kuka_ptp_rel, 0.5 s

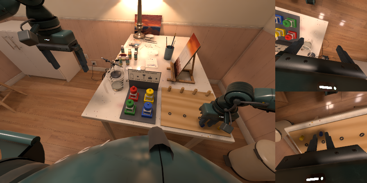R joints 100 63 -120 123 -98 70 -118, 362 -263 45, 1 0 -100, 2 100 0, 26. L joints 112 68 -90 112 106 -106 46, 390 314 270, 0 0 -100, 0 100 0, 110. Torso joints 296. Base. Camera 107 13 492, 66 11 -74, 16 -99 0

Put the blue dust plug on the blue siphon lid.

R: PTP_REL {A1 -1.99, A2 -0.65, A3 -0.57, A4 -1.12, A5 -1.72, A6 -1.72, A7 0.22}
R: GRIP(24.6)
